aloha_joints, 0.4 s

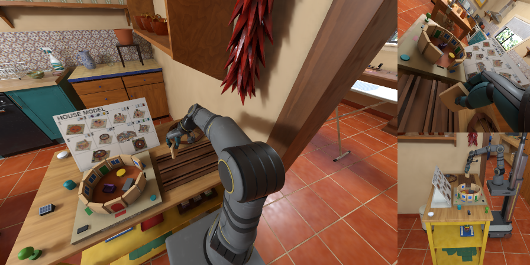R joints 58 2 49 109 39 58 -81, 451 39 153, 1 2 -100, 59 81 2, 7, tips 13 33 105, 18 53 106, 3 52 106. Torso joints 472. Base. Camera 16 122 613, 68 -33 -65, -43 -90 0
[1.005, 0.032, 0.848, 1.901, 0.681, 1.005, -1.418, 0.09, 0.013, 0.033, 0.105, 0.018, 0.053, 0.106, 0.003, 0.052, 0.106, 0.472, 0.000, 0.000, 0.000]

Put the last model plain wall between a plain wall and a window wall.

[0.893, 0.223, 1.022, 1.730, 0.481, 1.071, -1.361, 0.00, 0.012, 0.046, 0.100, 0.018, 0.047, 0.105, 0.003, 0.045, 0.103, 0.473, 0.000, 0.000, 0.000]
